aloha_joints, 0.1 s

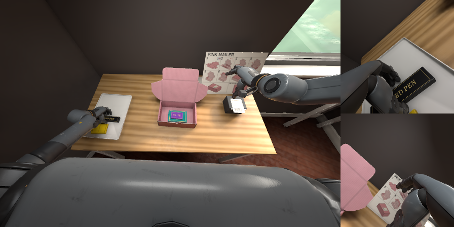R joints -22 144 -12 130 -31 -24 163, 504 -272 1138, 30 3 -95, 95 11 31, 96, tips 17 -13 122, 29 105 124, 6 107 124, -18 107 121. L joints -11 57 -22 92 42 -27 16, 456 464 821, -2 0 -100, -100 5 2, 52, tips 17 -12 124, 27 -80 125, 6 -81 124, -16 -81 121. Torso joints 804. Base. Head 3 61. Camera 115 3 1541, 48 2 -88, 4 -100 0
[-0.198, 1.003, -0.378, 1.602, 0.734, -0.475, 0.280, 0.54, 0.017, -0.012, 0.124, 0.027, -0.080, 0.125, 0.006, -0.081, 0.124, -0.016, -0.081, 0.121, -0.386, 2.507, -0.214, 2.263, -0.539, -0.420, 2.844, 1.00, 0.017, -0.013, 0.122, 0.029, 0.105, 0.124, 0.006, 0.107, 0.124, -0.018, 0.107, 0.121, 0.804, 0.000, 0.000, 0.000, 0.044, 1.070]

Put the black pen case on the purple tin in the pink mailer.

[-0.194, 1.004, -0.382, 1.599, 0.741, -0.479, 0.277, 0.33, 0.017, -0.024, 0.124, 0.026, -0.069, 0.125, 0.006, -0.069, 0.124, -0.015, -0.069, 0.121, -0.386, 2.508, -0.213, 2.263, -0.537, -0.420, 2.844, 1.00, 0.017, -0.013, 0.122, 0.029, 0.106, 0.123, 0.006, 0.107, 0.124, -0.018, 0.107, 0.121, 0.804, 0.000, 0.000, 0.000, 0.044, 1.070]
